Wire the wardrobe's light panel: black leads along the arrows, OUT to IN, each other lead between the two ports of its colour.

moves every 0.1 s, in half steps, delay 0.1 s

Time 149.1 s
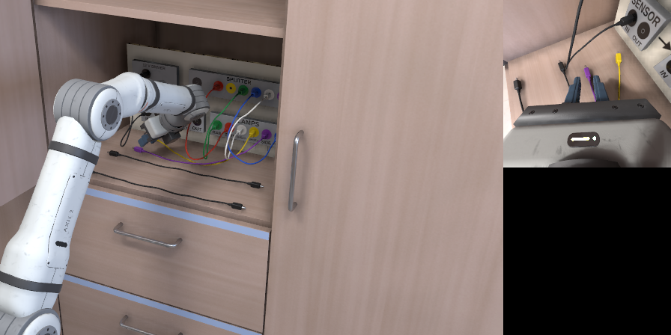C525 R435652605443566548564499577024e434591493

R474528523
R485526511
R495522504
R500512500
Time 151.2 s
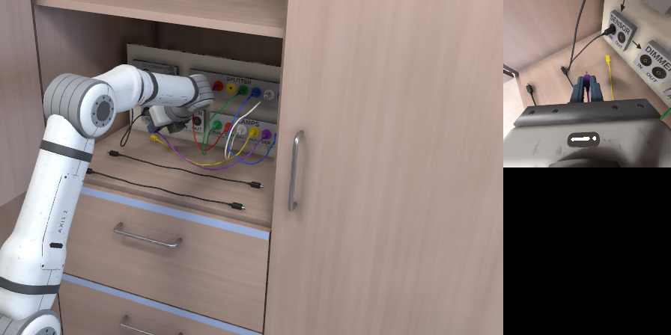C525 R443638599448562559575500566011e433586484

R564410471510536507500
R577422473508536506500
R586432474508538503500
R595444478506540502500
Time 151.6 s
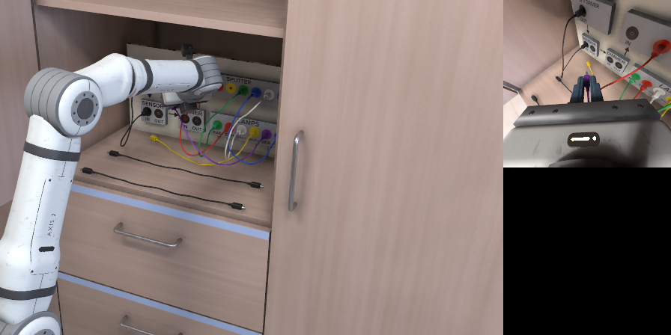C525 R455621594460556573588500548011e431580472

R602454483504540501500
R608464487500540500500
R612472490496540499500
R613482495493540500500
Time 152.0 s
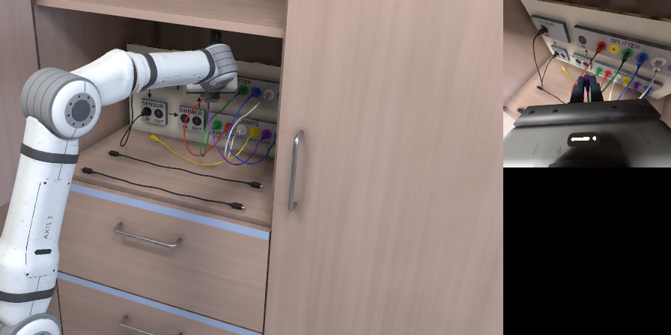C525 R479610590485553583599500517011e431579467

R611492501491538499500
R605504507488538499500
R599516512487538501500
R591524519487536501500
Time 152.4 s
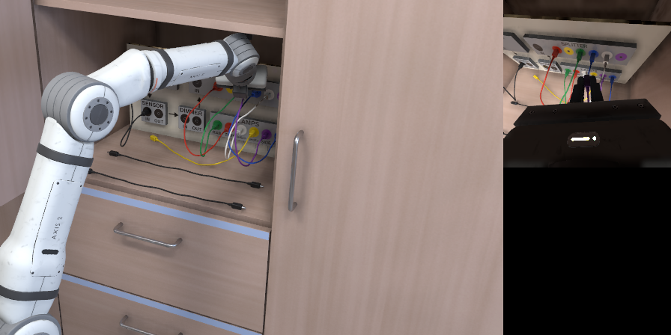C525 R502609590508560580599501489011e437582471

R581530524487532501500
R562526530489524502500
R544518531493516503500
R526510525497508501500
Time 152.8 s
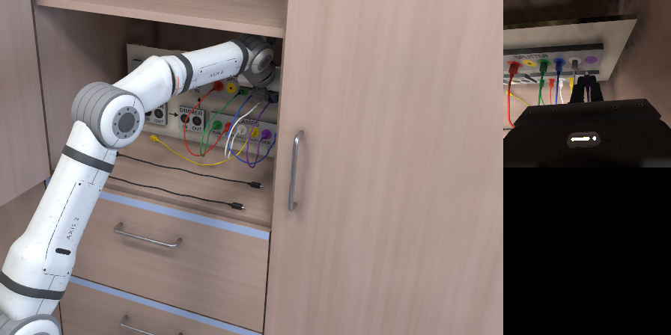C525 R518615596523566571595500469011e446589482

R512504518500504500500
R503500509
hold
hold
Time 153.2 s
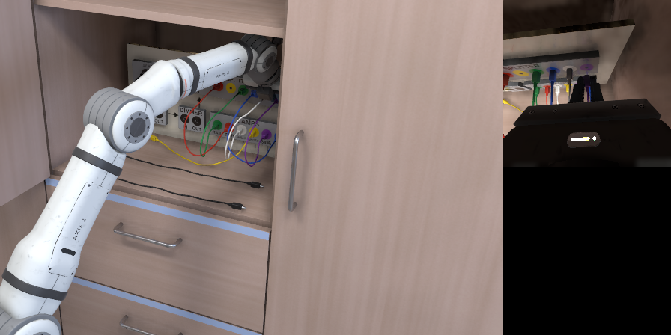C525 R520616599525567570594500466011e449593487

hold
hold
R502498504
R505498511
R507500515
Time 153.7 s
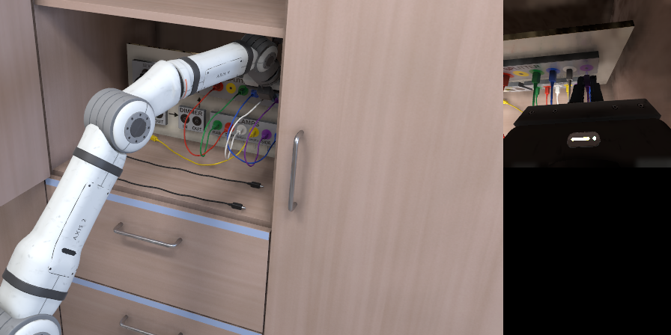C525 R520616600525567570594500466011e449593487

R507500517501500498500
R506500516
R506502516501500498500
R506502516
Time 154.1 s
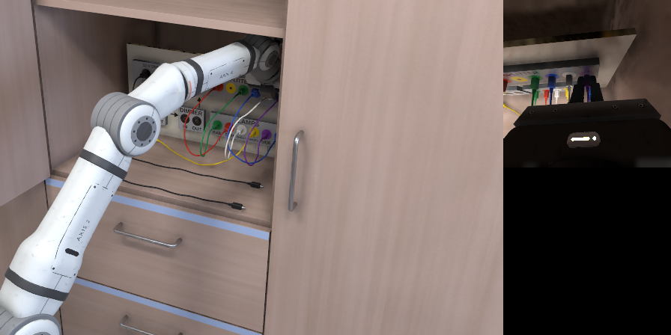C525 R522616603525567570594500466011e451596490

R505502513
hold
hold
R503500507
